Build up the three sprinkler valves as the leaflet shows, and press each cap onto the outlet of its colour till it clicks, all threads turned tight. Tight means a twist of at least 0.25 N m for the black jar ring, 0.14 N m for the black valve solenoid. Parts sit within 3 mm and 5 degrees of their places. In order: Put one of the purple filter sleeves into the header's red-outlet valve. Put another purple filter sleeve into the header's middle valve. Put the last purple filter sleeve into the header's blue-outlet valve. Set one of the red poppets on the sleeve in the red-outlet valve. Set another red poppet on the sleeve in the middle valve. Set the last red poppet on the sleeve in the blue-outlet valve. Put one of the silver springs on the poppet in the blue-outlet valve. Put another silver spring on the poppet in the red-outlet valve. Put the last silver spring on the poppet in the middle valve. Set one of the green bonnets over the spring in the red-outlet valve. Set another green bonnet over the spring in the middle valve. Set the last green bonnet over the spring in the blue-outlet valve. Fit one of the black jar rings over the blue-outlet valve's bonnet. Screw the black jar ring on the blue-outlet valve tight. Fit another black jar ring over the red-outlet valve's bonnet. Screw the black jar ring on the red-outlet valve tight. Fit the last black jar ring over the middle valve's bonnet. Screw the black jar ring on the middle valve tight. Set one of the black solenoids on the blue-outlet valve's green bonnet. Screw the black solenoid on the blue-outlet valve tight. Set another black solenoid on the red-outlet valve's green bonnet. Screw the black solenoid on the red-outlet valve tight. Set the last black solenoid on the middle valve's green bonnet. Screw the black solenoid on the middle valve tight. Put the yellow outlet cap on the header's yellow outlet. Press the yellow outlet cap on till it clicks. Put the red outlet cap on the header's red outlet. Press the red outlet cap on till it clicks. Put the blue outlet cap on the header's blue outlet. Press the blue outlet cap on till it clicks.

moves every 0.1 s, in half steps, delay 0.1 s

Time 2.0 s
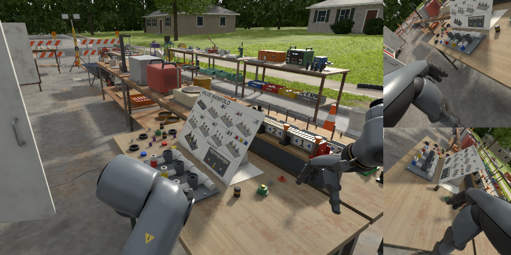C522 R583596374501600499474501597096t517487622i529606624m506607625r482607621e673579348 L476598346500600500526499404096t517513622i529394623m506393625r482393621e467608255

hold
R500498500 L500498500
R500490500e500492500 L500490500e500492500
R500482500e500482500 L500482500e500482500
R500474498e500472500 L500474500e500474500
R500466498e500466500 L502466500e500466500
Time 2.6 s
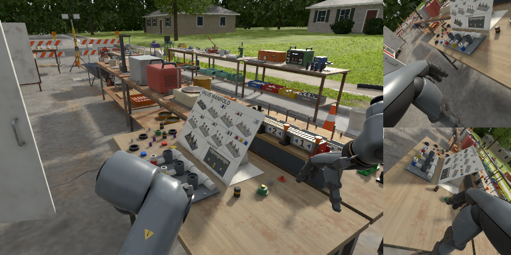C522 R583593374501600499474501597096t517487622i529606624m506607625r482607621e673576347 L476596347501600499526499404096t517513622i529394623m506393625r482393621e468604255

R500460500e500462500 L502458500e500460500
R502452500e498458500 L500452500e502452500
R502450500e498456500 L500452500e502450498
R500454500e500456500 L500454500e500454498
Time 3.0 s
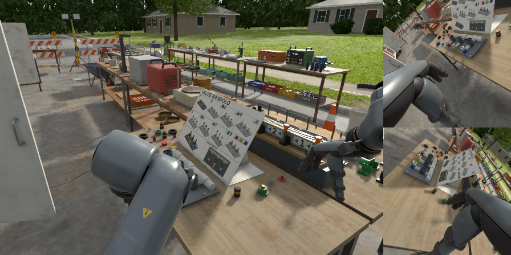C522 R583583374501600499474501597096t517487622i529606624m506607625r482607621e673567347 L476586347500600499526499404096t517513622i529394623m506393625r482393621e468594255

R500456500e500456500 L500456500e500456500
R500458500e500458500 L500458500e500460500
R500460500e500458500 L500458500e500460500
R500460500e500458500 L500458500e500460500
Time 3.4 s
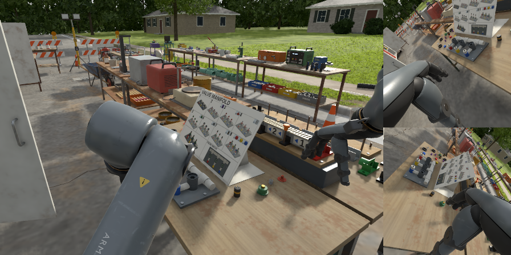C522 R583574374501600499474501597096t517487622i529606624m506607625r482607621e673557347 L476576347500600500526499404096t517513622i529394623m506393625r482393621e468584255

R500456500e500458500 L500456500e500458500
R500458500e500460500 L500460500e500460500
R500462500e502460500 L502462500e500464500
R500462500e500460500 L502460500e500460500
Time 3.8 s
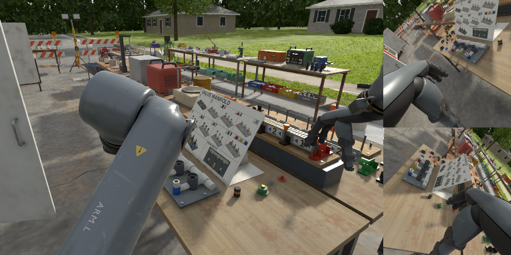C522 R583564374501600499474501597096t517487622i529606624m506607625r482607621e673548347 L476567347500600499526499404096t517513622i529394623m506393625r482393621e468575255

R500460500e500460500 L500460500e500460500
R502458500e500460500 L500458500e500458500
R500460498e500460500 L500460500e500460500
R500460500e500460500 L500460500e500460500
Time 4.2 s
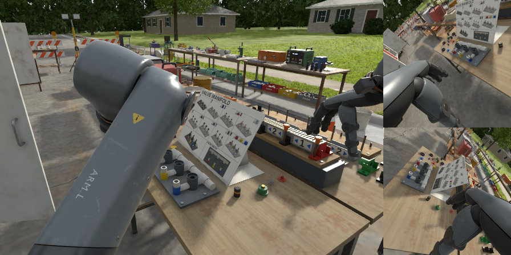C522 R583557374501600499474501597096t517487622i529606624m506607625r482607621e673541347 L476559347500600499526499404096t517513622i529394623m506393625r482393621e468568255

R500462500e500460500 L500462500e500462500
R500460500e500460500 L500460500e500462500
R500460500e500460500 L500460500e500460500
R500460500e500460500 L500460498e500460500
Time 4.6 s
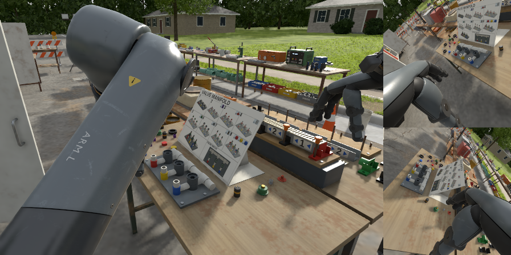C522 R583547374501600499474501597096t517487622i529606624m506607625r482607621e672530347 L476549347500600500526499404096t517513622i529394623m506393625r482393621e468557255

R502462500e502460500 L502460498e500462500
R502462500e502460500 L502460500e500462500
R500458500e500460500 L500458500e500458500
R500458500e498460500 L500458500e500458500
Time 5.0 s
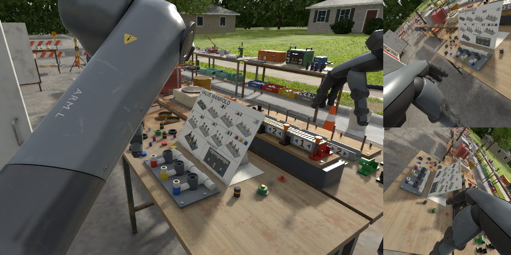C522 R583538374501600499474501597096t517487622i529606624m506607625r482607621e673521347 L476540346500600500526499404096t517513622i529394623m506393625r482393621e468548255

R500460498e500460500 L500460500e500460500
R500462498e500460500 L500464500e500462500
R500468500e502462502 L500468500e498468500
R500476500e504468501 L500474500e498476502
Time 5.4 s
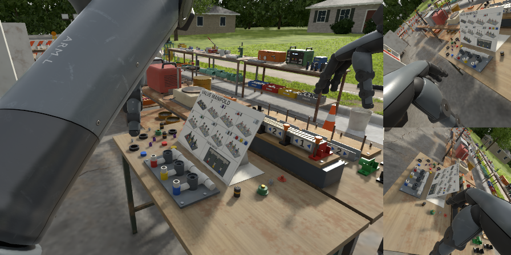C522 R583529374501600499474501597096t517487622i529606624m506607625r482607621e673512348 L476531346500600499526499404096t517513622i529394623m506393625r482393621e468540255

R500484500e502480500 L500484500
Re500492500 L500494500
hold
hold
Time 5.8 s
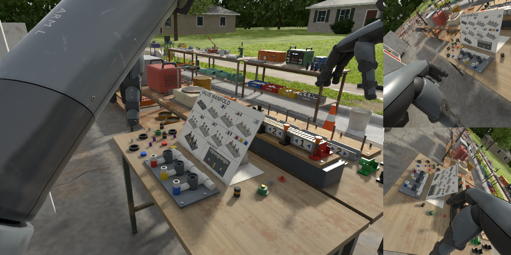C522 R583527374501600499474501597096t517487622i529606624m506607625r482607621e673509348 L476529346500600499526499404096t517513622i529394623m506393625r482393621e467538255

hold
hold
B500500497
B500500490
B500500479
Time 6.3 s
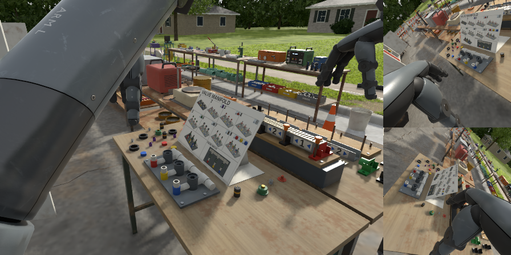C522 R584526374501600499475501597096t517487622i529606624m506607625r482607621e674509347 L476529347501600500525499403096t517513622i529394623m506393625r482393621e467538256

R504498501 L502498502 B500500469
L505498503 B500500462
B500500455
B500500448
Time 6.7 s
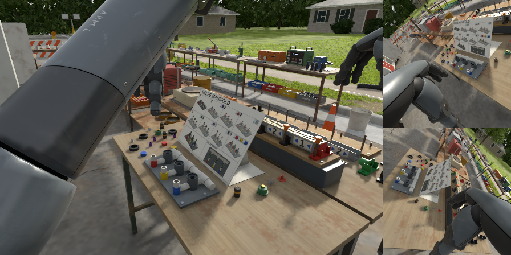C522 R598526375501600499486501599096t517487622i529606624m506607625r482607621e684509338 L488529361500600499515499401096t517513622i529394623m506393625r482393621e468538271

L502500500 B500500441
B500500436
R504500499 B500500431
B500500427
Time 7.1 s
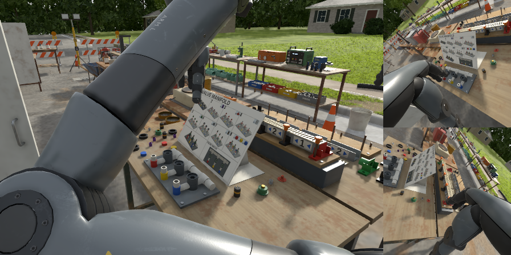C522 R621526373500600499505501600096t517487622i529606624m506607625r482607621e698509319 L510529380500600499495499400096t517513622i529394623m506393625r482393621e474538295

L502498500 B500500423
L502498500 B500500420
B500500419
B500500419
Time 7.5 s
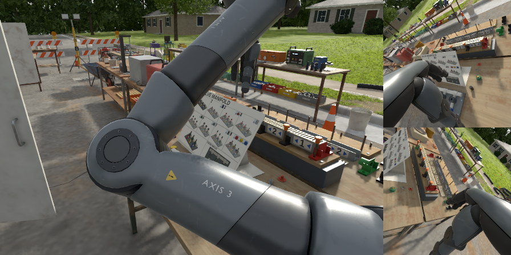C522 R649526364500600499529501596096t517487622i529606624m506607625r482607621e711510293 L543529398500600499471499404096t517513622i529394623m506393625r482393621e487537324

B500500420
B500500420
B500500423
B500500427
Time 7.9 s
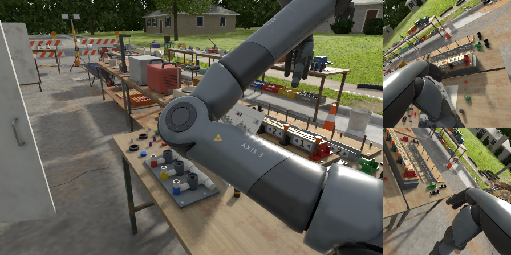C522 R673526348500600499551501586096t517487622i529606624m506607625r482607621e717510265 L579529407500600499449499414096t517513622i529394623m506393625r482393621e507537348

B500500432
B500500436
R498498500 B500500442
B500500450
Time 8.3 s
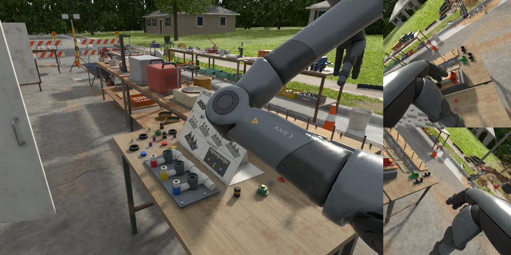C522 R690526331500600499567501574096t517487622i529606624m506607625r482607621e716510241 L609529407500600499433499426096t517513622i529394623m506393625r482393621e527537365

B500500458
L496500501 B500500465
R496500503 B500500473
B500500482
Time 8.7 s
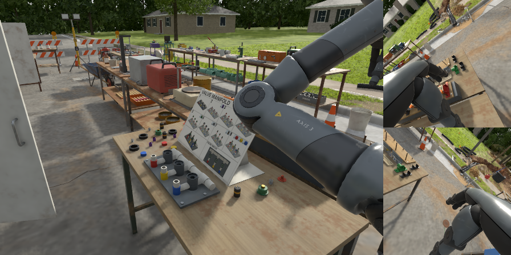C522 R698526320499600499575501566096t517487622i529606624m506607625r482607621e714509228 L626528405500600499425499434096t517513622i529394623m506393625r482393621e540538372

L496500501 B500500491
B499500497
B497500496
B493500490
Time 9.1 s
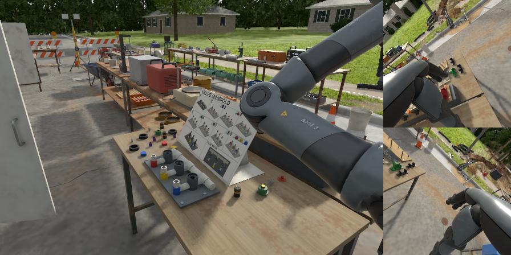C522 R699526319499600499576501565096t517487622i529606624m506607625r482607621e713509226 L628529404500600499424499435096t517513622i529394623m506393625r482393621e542538373

R498498498 B489500483
B485500478
R499498494 L501496494 B482500473
B478501468
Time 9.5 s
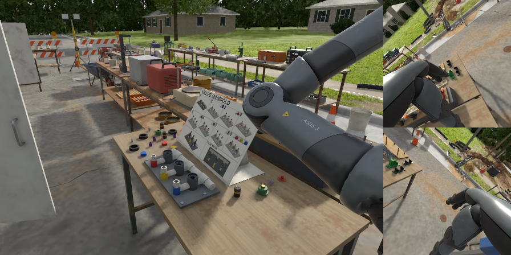C522 R698526310499600499580501561096t517487622i529606624m506607625r482607621e708509219 L632529399500600499421499439096t517513622i529394623m506393625r482393621e543538372

B474501463
B471501459
R497498496 B468501455
B465502450
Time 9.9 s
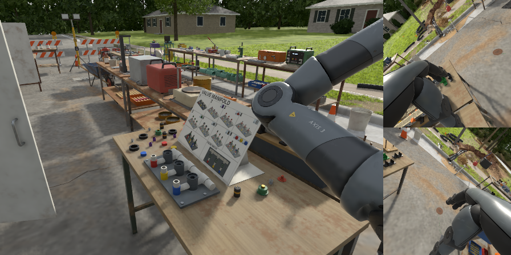C522 R694526288499600499587501549096t517487622i529606624m506607625r482607621e690509194 L640529385500600499413499451096t517513622i529394623m506393625r482393621e549537370

R497498496 B462502445
B460502442
R498500498 L500500498 B457503439
B454503435
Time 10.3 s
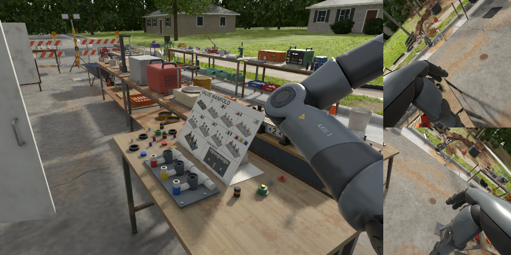C522 R684526259499600499594501533096t517487622i529606623m506607625r482607621e663509168 L649529365499600499406499467096t517513622i529394623m506393625r482393621e556537367

B452503432
B450503430
B448504426
R498498500 B446504423
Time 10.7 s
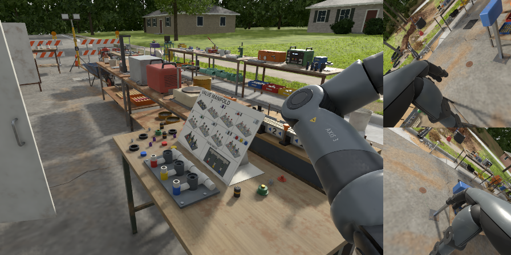C522 R664526228499600500599501511096t517487622i529606623m506607625r482607621e623510143 L653529338499600500401499489096t517513622i529394623m506393625r482393621e563537361

B445504422
L498498500 B444505421
B443505418
B442505419
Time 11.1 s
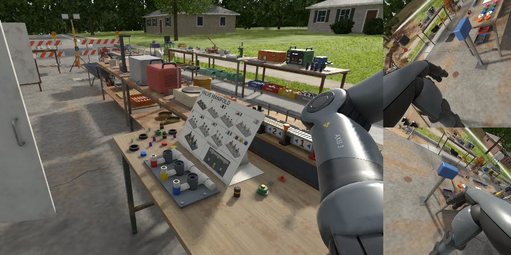C522 R634526198499600500599501486096t517487622i529606623m506607625r482607621e574510126 L651528307499600500401499514096t517513622i529394623m506393625r482393621e570537352

B441505419
B441505418
B441505417
R498500502 B441505417
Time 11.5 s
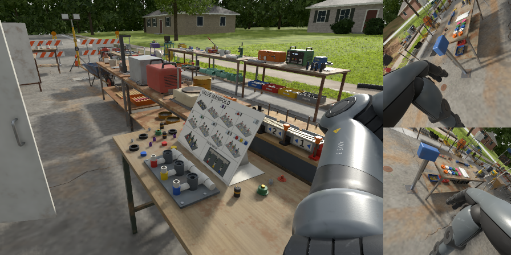C522 R596526176499600500592501461096t517487622i529606623m506607625r482607621e519510123 L641528278499600500408499539096t517513622i529394623m506393625r482393621e573537342

B442505418
B443505419
B444505421
B445505422
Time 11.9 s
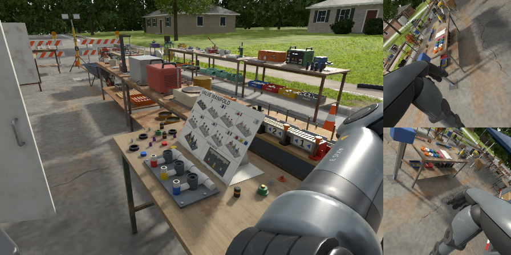C522 R554526165499600501579501439096t517487622i529606623m506607625r482607621e466510133 L623528252499600500421499561096t517513622i529394623m506393625r482393621e575537331

B445505424
B447505427
B450504431
B452504434
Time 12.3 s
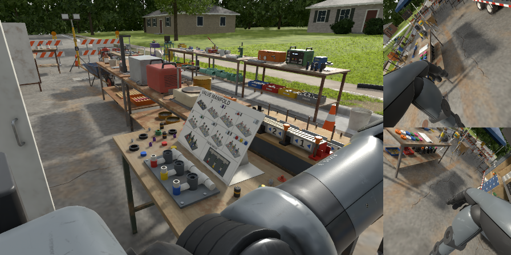C522 R513526165499600501562501422096t517487622i529606623m506607625r482607621e421510154 L602528233500600500438499578096t517513622i529394623m506393625r482393621e573537321

R506500501 B454504437
L504502501 B456504440
B459503445
B461503450
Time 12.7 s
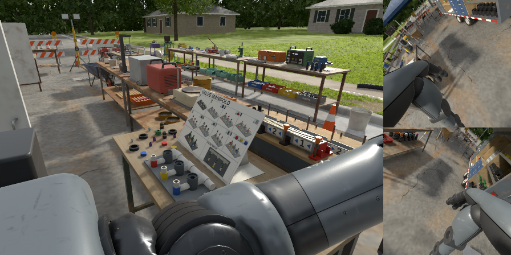C522 R481526172499600501545501411096t517487622i529606623m506607625r482607621e388509180 L581528220500600500455499589096t517513622i529394623m506393625r482393621e571537312

B464503454
L502502502 B468502459
B471502465
B474501470
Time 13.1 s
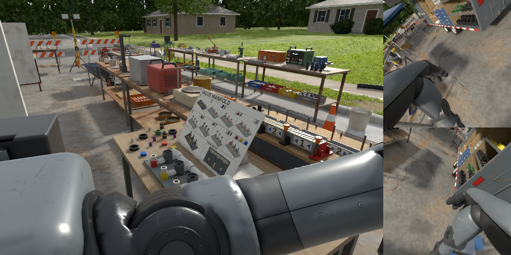C522 R457526182500600501531501405096t517487622i529606623m506607625r482607621e367509204 L563528215500600500469500595096t517513622i529394623m506393625r482393621e568538307

B477501475
R504500499 L502500500 B481501479
B484501482
L504500499 B488501486
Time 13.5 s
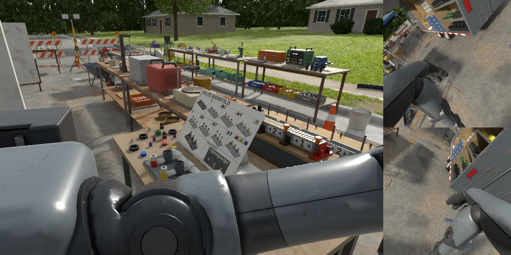C522 R445526189500600501523501403096t517487622i529606623m506607625r482607621e357509219 L554528213500600500477500597096t517513622i529394623m506393625r482393621e565538305

B492501491
L502502498 B495500495
hold
B494500498
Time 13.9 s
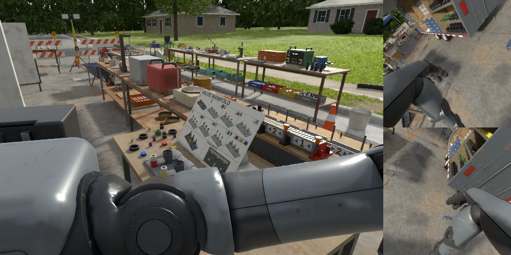C522 R443526192500600501521501402096t517487622i529606623m506607625r482607621e355509223 L552528214500600500478499598096t517513622i529394623m506393625r482393621e565538305

B486501498
B477500500
B469500506
B461500509
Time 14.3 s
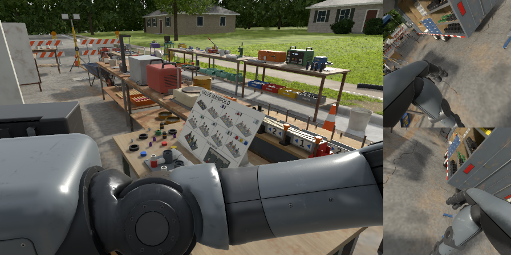C522 R439527199499600501520501402096t517487622i529606623m506607625r482607621e351509233 L548529220500600501480499598096t517513622i529394623m506393625r482393621e563538312

B454499509
B448499509
B442499508
B438499506
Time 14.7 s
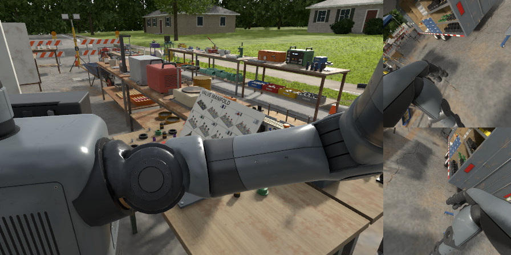C522 R436526222499600501520501402096t517487622i529606623m506607625r482607621e347509255 L545529243499600501480499598096t517513622i529394623m506393625r482393621e558538335

B435498506
B433498506
B431498504
B431498501
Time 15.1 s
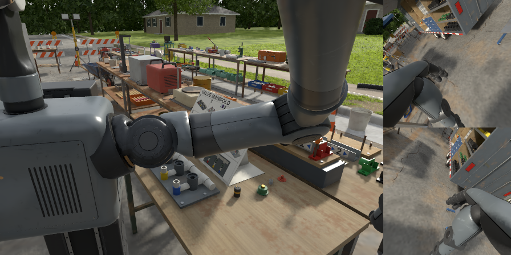C522 R431526252499600501521501402096t517487622i529606623m506607625r482607621e342509283 L539528274500600500479499598096t517513622i529394623m506393625r482393621e552538365

B433498501
B436498499
B439499498
B444499497
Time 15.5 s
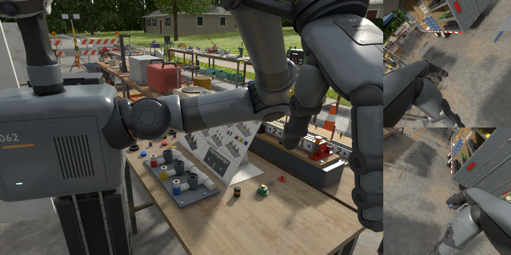C522 R425526281499600501522501402096t517487622i529606623m506607625r482607621e337509311 L534528303500600500478500598096t517513622i529394623m506393625r482393621e546538394

B450499498
B456499498
B463499498
B471499498
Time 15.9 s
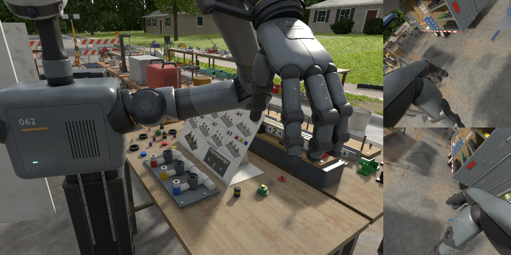C522 R421526300499600501522501402096t517487622i529606623m506607625r482607621e332509330 L529528323500600500478500598096t517513622i529394623m506393625r482393621e542538414

B479499498
B487499497
B495499499
B500499503
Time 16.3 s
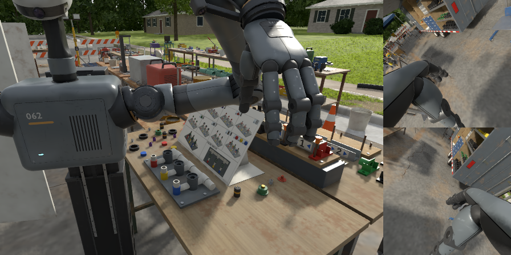C522 R418526307499600501521501402096t517487622i529606623m506607625r482607621e330509337 L527528329500600500479500598096t517513622i529394623m506393625r482393621e540538419

B500499511
B498499519
B497499525
R504496509 L502498510 B496499528
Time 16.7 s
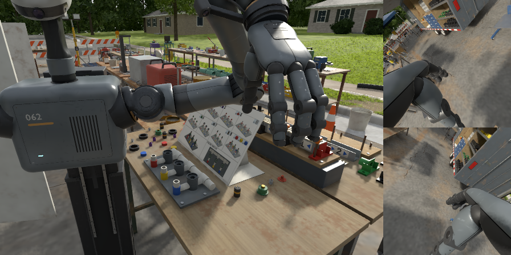C522 R424526306499600501526501403096t517487622i529606623m506607625r482607621e334509334 L532529333500600501474499597096t517513622i529394623m506393625r482393621e540538426

L501498506 B496499532
B495499536
R499502496 L500500498 B494499541
B494499546
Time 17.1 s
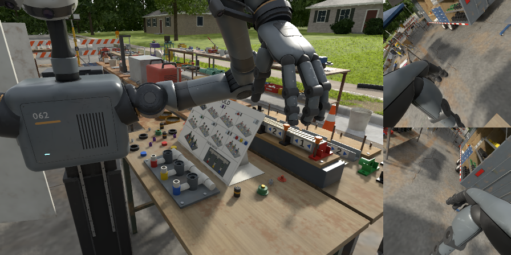C522 R435526311499600501535501406096t517487622i529606623m506607625r482607621e342509330 L539528348499600501465499594096t517513622i529394623m506393625r482393621e540538437

L501500504 B493499550
B493499555
B492499559
R500500502 L500498502 B492498563
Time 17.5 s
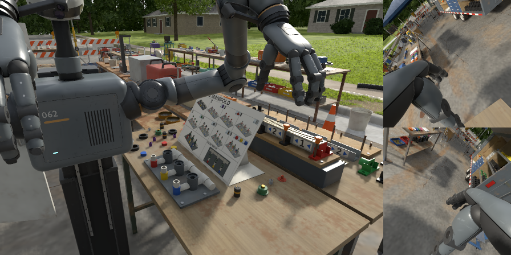C522 R455526321499600501552501414096t517487622i529606623m506607625r482607621e361509322 L551529377499600500448499585096t517513622i529394623m506393625r482393621e533538467

B491498566
B491498568
B490498571
B490498574
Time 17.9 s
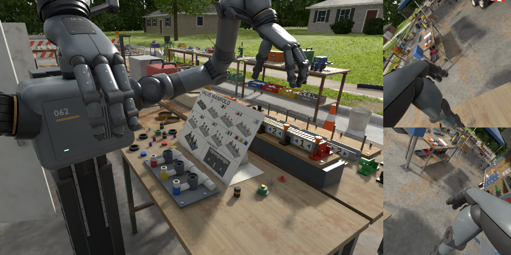C522 R475526337499600501569501428096t517487622i529606623m506607625r482607621e383509318 L556528413499600500431499572096t517513622i529394623m506393625r482393621e520538497

B490498576
B490498578
R500500500 B490498581
L498500500 B490498582
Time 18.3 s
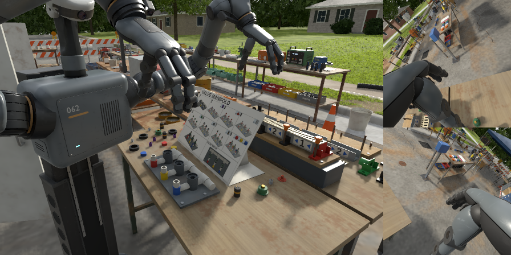C522 R493526361499600500585501447096t517487622i529606623m506607625r482607621e409509319 L553528454499600500415499553096t517513622i529394623m506393625r482393621e497538527

B489498582
B489498583
B489498582
B490498582
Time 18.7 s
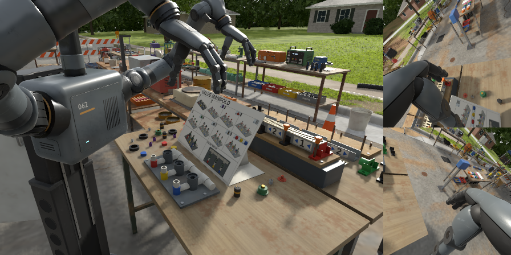C522 R505526390499600500596501470096t517487622i529606623m506607625r482607621e435509328 L539529495499600500404499529096t517513622i529394623m506393625r482393621e466538551

B490497581
B490497581
B490497579
B490497576
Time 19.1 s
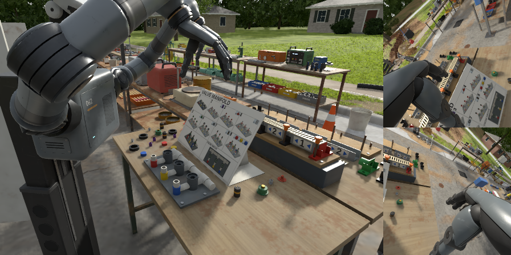C522 R509526416499600500600501492096t517487622i529606623m506607625r482607621e452509338 L519529526499600500400499507096t517513622i529394623m506393625r482393621e440538563

B491497574
B491497571
B492497568
B493497564
